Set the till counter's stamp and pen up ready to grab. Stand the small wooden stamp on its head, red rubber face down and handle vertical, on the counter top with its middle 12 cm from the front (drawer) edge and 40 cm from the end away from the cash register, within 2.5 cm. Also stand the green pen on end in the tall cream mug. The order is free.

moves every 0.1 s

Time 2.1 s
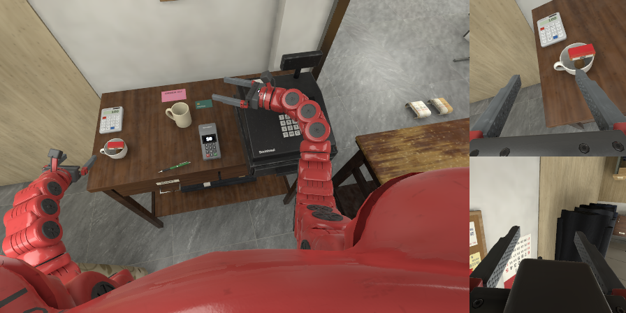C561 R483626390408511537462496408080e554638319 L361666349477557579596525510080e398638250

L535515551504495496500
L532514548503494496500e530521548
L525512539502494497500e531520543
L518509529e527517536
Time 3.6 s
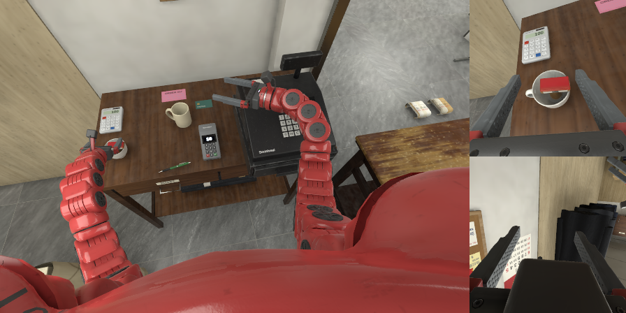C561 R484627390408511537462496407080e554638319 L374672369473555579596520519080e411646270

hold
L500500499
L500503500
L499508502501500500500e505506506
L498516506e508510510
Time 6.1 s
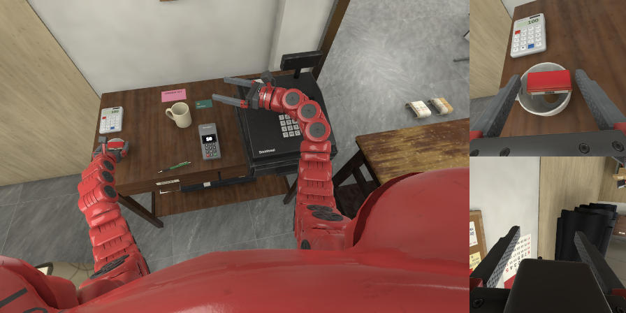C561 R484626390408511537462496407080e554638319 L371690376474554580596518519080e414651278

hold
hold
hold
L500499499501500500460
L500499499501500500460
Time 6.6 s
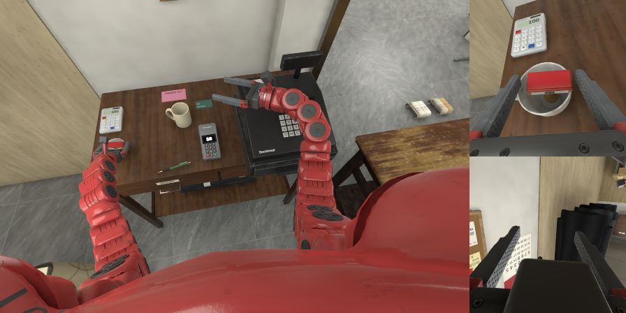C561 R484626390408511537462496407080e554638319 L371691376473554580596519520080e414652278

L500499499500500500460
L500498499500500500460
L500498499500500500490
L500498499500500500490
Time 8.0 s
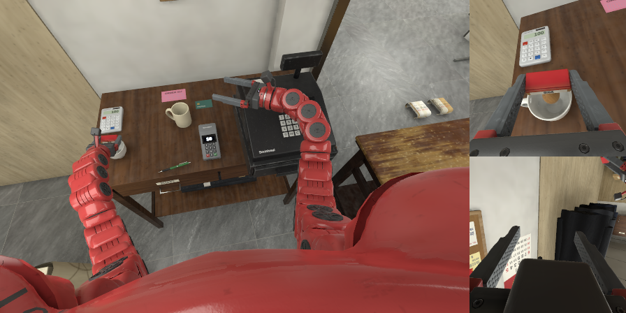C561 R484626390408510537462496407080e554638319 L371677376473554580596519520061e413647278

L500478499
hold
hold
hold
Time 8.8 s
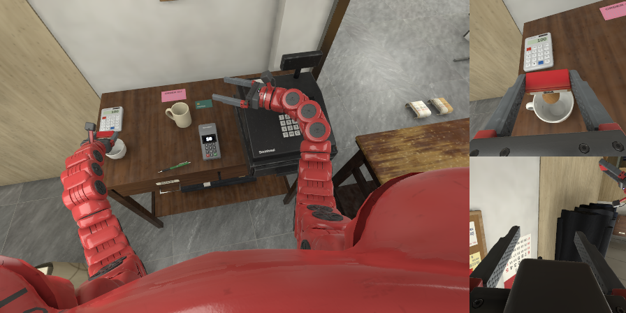C561 R484626390408511537462496407080e554638319 L371672376473554580596518520061e411645277

Le489490494
Le488488494
Le489487495
Le490485496
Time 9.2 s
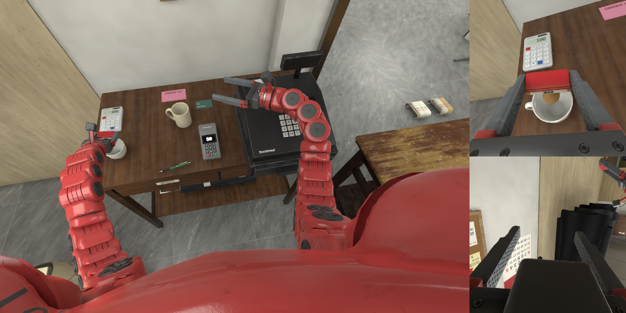C561 R484626390408511537462496407080e554638319 L371672376473554580596519520061e408642275

Le491484497
L500498499e493484498
Le494484498
Le496484500
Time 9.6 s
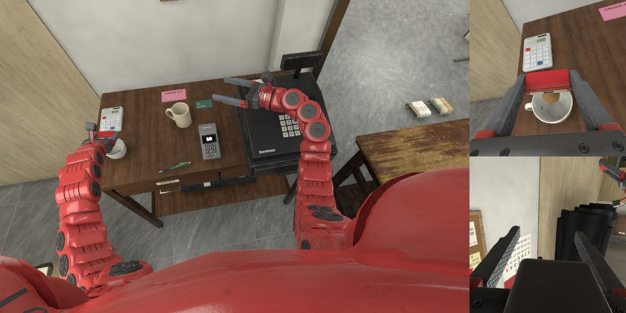C561 R484626390408511537462496407080e554638319 L371672376473554580596519520061e405637274

Le496484500
Le498483502
hold
R500500499500500500478 L500497500e500486503
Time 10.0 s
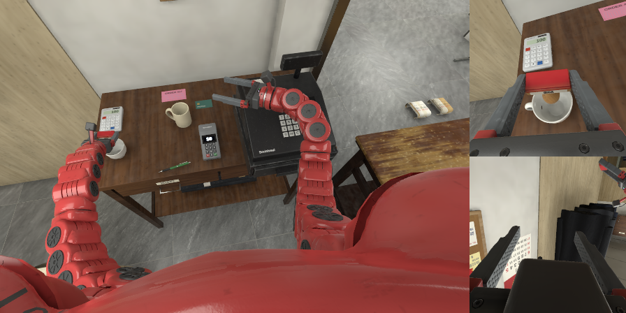C561 R484626390408511537462496407080e554638319 L371672376473554580596518520061e404632273

R496502499501500498500e499499501 L501498500500500499500e500491504
R490506498503501496500e493500500 L503499501501502496500e499496505
R479513497505501492500e486501498 L504498503501504492500
R469520497507502489500 L506499505502506487500
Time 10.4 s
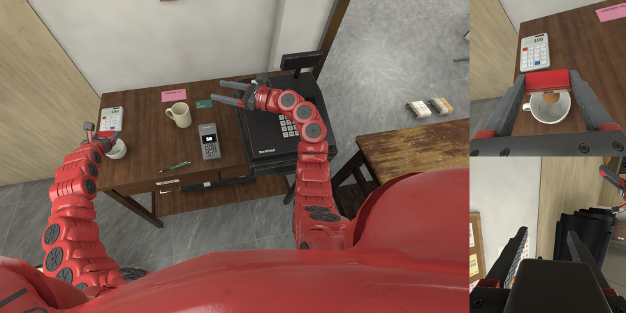C561 R480629390409514538461501408058e552638319 L372672377478555581597513518061e403630274

R460526496509502485500 L509499508502509483500
R454530496510502483500 L512498510502510480500
R451532496511503482500 L515495512503511479500
R451534496511503482500 L519494513502511478500
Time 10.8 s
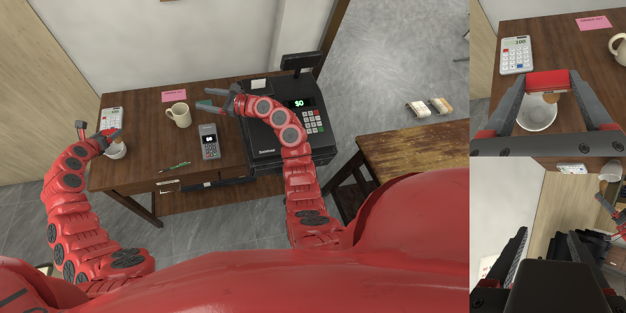C561 R466639389413526542461518410058e544639317 L375673380497556583599492508061e401633278

R451534495512503482500 L521494513501510478500
R451533495513503482500 L523493513500509478500
R451532496513503482500 L526492515499508478500
R452531497513503482500 L529494514497508477500
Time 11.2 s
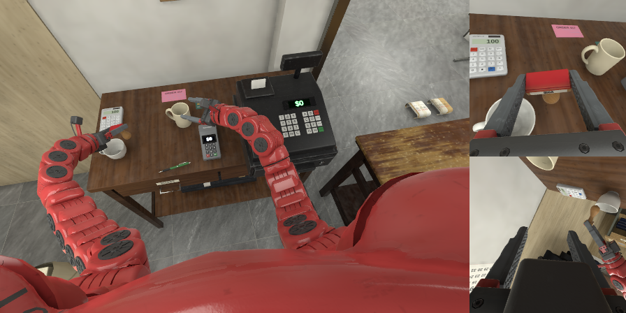C561 R450650388421536549464537414058e532641315 L382672385519553583595468499061e399632286

R455528497512503483500 L530492516497507476500
R460525497511503485500 L533492515496505476500
R469519497509502488500 L534491515496504476500
R478512498507501492500 L535489515496503477500
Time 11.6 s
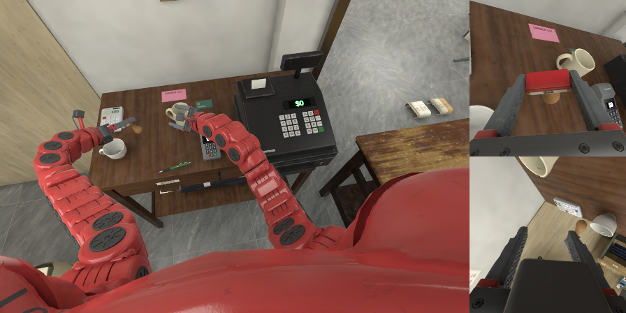C561 R438658388428542555469552420058e520641312 L392670390537549579583444495061e398626296

R489505498504501496500 L536490514495502477500
R496502499 L536488513495502477500
L536487513496501477500
L536487511496501477500
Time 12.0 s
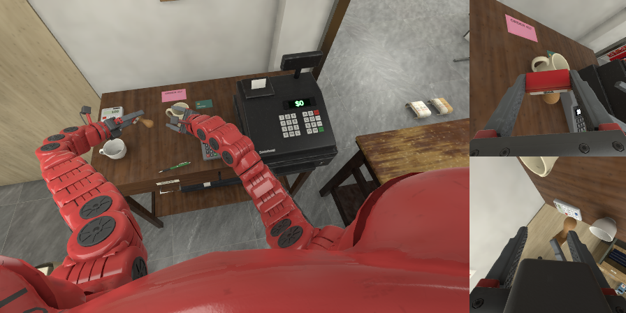C561 R435659387429542557470554422058e516641312 L402667395550541576566425497061e397619306

R501499499 L534486509496500477500
L532486507496500477500
L528486505496501478500
L525487502497501481500e491521494
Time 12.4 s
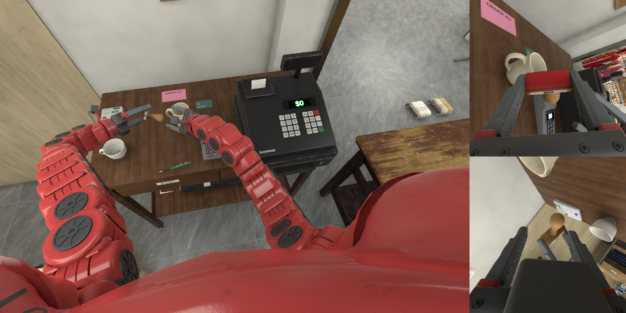C561 R435660387429542557470554422058e516641311 L412664398559531574546411501061e395616310

L518487500499500485500e495519494
Re501497503 L514489499500499489500e501509497
Le501502500
L505494498
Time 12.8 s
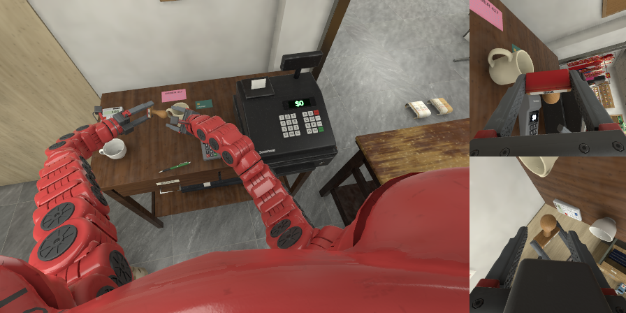C561 R435660387429542557470554422058e516641312 L415661398562524575535406501061e394620309

L503496498500500499500
hold
hold
L502498497
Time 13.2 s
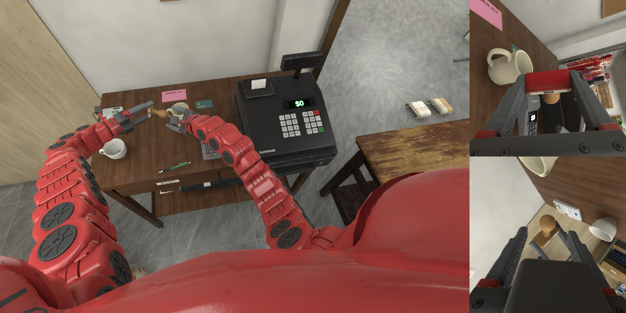C561 R435660387429542557470554422058e517641312 L416661398562524575535406501061e394620309

hold
hold
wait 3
R502498498
hold
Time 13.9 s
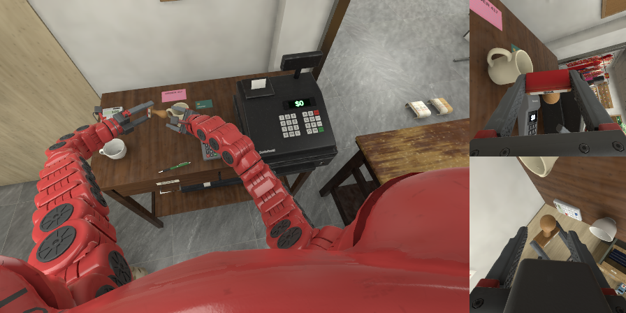C561 R436660387429542557470554422058e517641312 L415661398562524575535406501061e394620308

hold
R502498499
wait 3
R498500501
R495502503
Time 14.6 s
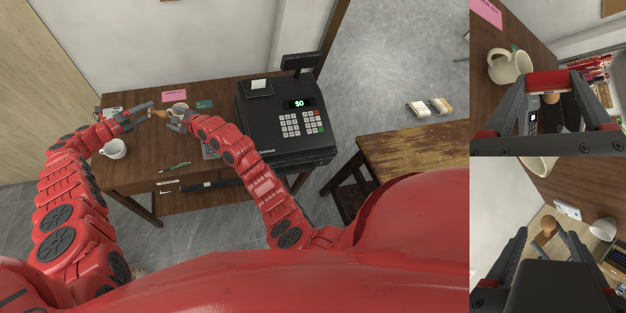C561 R436660387429542557470554422058e517641312 L415661398562524575535406501061e394620308

R490505508
R485508512
R481510516
R478512516
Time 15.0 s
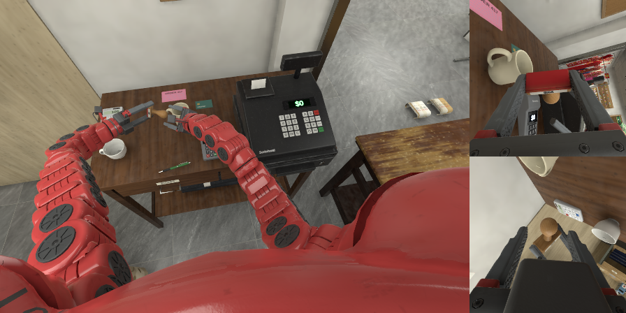C561 R431662391429542557470554422058e512640314 L415661398562524575535406501061e394620308

R480512515500500499500
R483509511
R490506507 L503497497
R494502504500500500500
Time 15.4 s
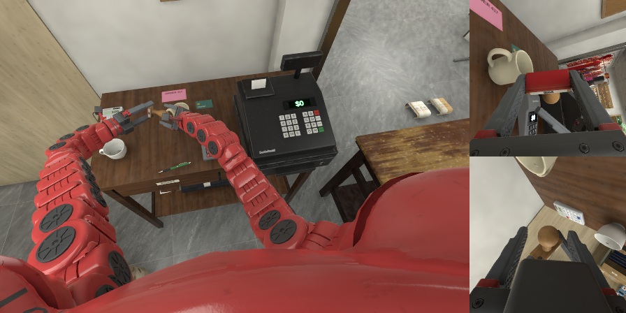C561 R426666396429543556470554421058e504639316 L416661398562524575535406501061e394620308

hold
hold
hold
hold
R501499499500500500460
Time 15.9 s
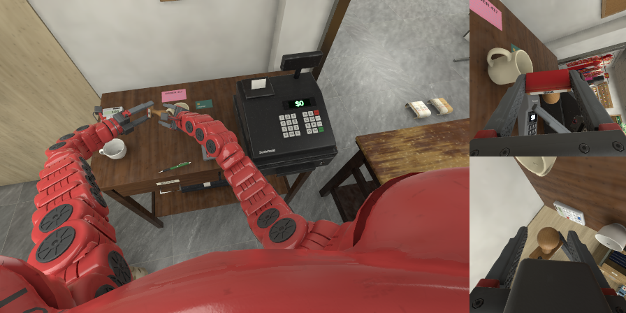C561 R425666396429543556470554421058e503638317 L416661398562524575535406501061e394620308

R501499499500500500460
R501499499500500500460
R502498499500500500462
R502498499
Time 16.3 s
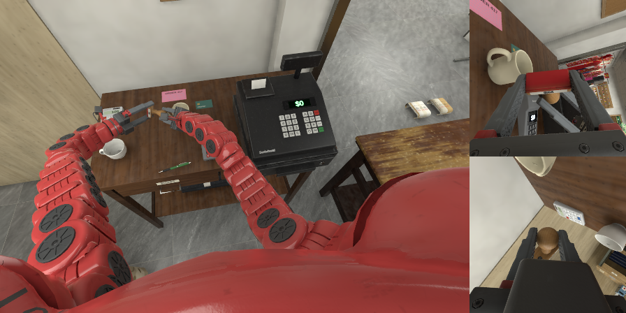C561 R424666396429543556470554421030e503638317 L416661398562524575534406501061e394620308

hold
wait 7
R502498498
hold
hold
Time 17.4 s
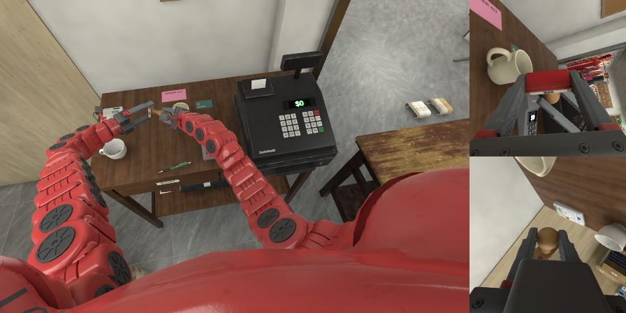C561 R425666396429543556470554421030e503638317 L416661398562524574534406501061e394620308

hold
R502498499 L502497498500500500519
hold
hold
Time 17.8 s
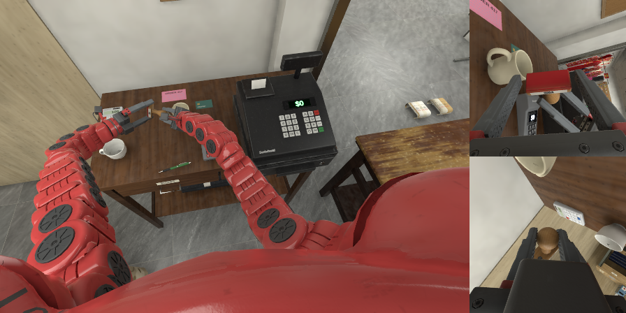C561 R425666396429543556471554421030e503638317 L416661398562524575534406501080e394620308

hold
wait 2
R503499498501500500500 L500497495e500497502
R505500498501499499500 L497497492
R508502497503498497500 L493497486501501501500
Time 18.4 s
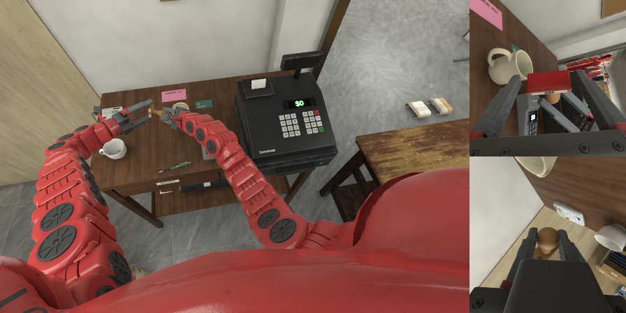C561 R425666396429543556471555422030e504639317 L415661398562524575534406501080e394619309

R511503496505496494500 L492497480502502503500
R511505494507494491500 L494498476505505506500
R510507493510492487500 L497500475508507509500e497505489
R507508493512490484500 L502505476510509512500e501519485
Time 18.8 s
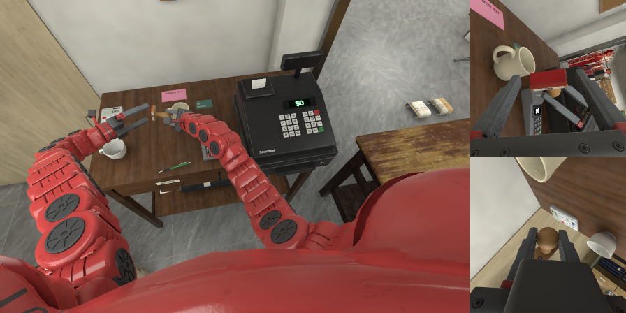C561 R428668395430545555480562424030e506639316 L412661392564524573539408496080e392616307

R505508492514489482500 L507510478511511515500
R505508493514488481500 L510513480511512516500
R505508492514488481500 L511513481511513516500
R505508493514488481500 L510511480511513516500
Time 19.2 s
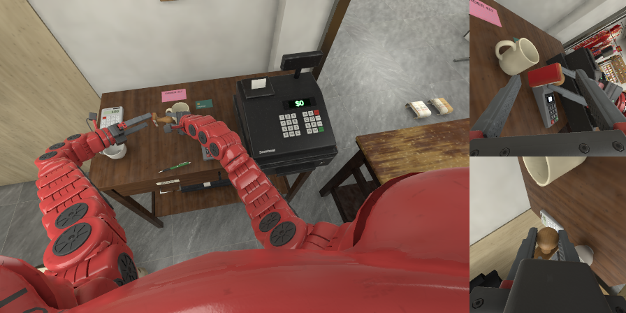C561 R429671393433551554503574433030e506639316 L414665386568526568552417480080e392623303

R504508492514488481500 L509511479511514517500
R504508493514488481500 L509511478510515517500
R505507493514488481500 L509511478510516517500
R505507493514488481500 L508511477509516517500
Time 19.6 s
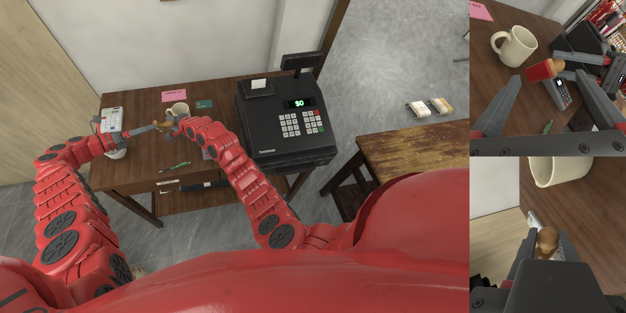C561 R430674391437556554527581447030e506638315 L416669380573532560561431463080e390624302

R504508493514488481500 L506510476508516517500
R505508492515488481500 L506511475507516517500
R505508492515489481500 L505510476507516516500
R505507493515489481500 L505510477507516516500
